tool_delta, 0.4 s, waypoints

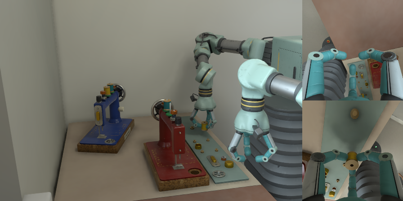R 223 553 1406, 0 100 0, 100 0 2, 24, tips 0 -21 132, 16 9 132, -17 9 132. L 260 433 845, 0 100 0, -91 0 -40, 33, tips 0 24 133, 21 -12 132, -21 -12 132. Base. Camera 600, -1 29 96, 100 3 0

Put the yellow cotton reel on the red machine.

R423471414500500501485t500507497i490495494m510495494 L500500500500500500501t500500500i499500499m499499500 B500500500
